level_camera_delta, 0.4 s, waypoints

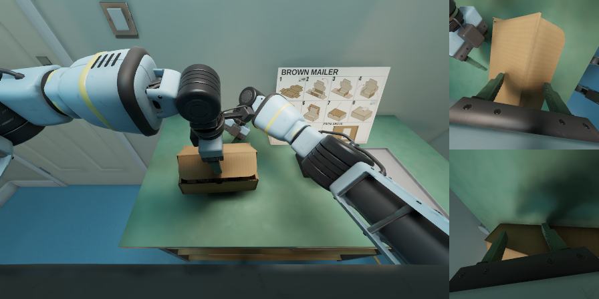R -17 455 410, -54 80 -27, 84 53 -11, 70. L -21 338 265, 10 98 16, 6 16 -99, 80. Base. Head 0 50. Camera 502, 0 76 65, 100 0 0

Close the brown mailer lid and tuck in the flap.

R500500500500500500501 L499531520501500500490 B500500500
